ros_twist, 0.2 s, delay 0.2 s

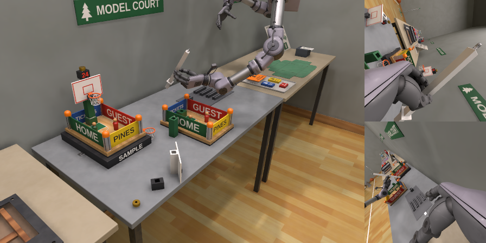R 349 -213 410, -57 67 -48, 82 38 -43, 96, tips 15 -12 123, 26 105 124, 5 106 125, -16 106 122, -40 102 103. L 457 551 281, 93 -9 34, -18 -96 23, 12, tips 15 -32 124, 22 -60 125, 5 -60 125, -12 -43 56, -28 -40 51. Base. Camera 20 1845 753, 26 -83 -49, -95 -31 1

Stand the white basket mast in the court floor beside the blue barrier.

right_twist: {linear: {x: 0.000, y: 0.000, z: 0.000}, angular: {x: 0.00, y: 0.00, z: 0.00}}
right_gripper: {position: 0.096}
right_thumb: {thumb_x: 0.000, thumb_y: 0.000, thumb_z: 0.000}
right_index: {index_x: 0.000, index_y: 0.000, index_z: 0.000}
right_middle: {middle_x: 0.000, middle_y: 0.000, middle_z: 0.000}
right_ring: {ring_x: 0.000, ring_y: 0.000, ring_z: 0.000}
right_little: {little_x: 0.000, little_y: 0.000, little_z: 0.000}
left_twist: {linear: {x: -0.069, y: -0.011, z: -0.039}, angular: {x: 0.61, y: 0.33, z: -0.18}}
left_gripper: {position: 0.000}
left_thumb: {thumb_x: 0.000, thumb_y: 0.000, thumb_z: 0.000}
left_index: {index_x: 0.000, index_y: 0.000, index_z: 0.000}
left_middle: {middle_x: 0.000, middle_y: 0.000, middle_z: 0.000}
left_ring: {ring_x: 0.000, ring_y: 0.000, ring_z: 0.000}
left_little: {little_x: 0.000, little_y: 0.000, little_z: 0.000}
cmd_vel: {linear: {x: 0.000, y: 0.000}, angular: {z: 0.00}}
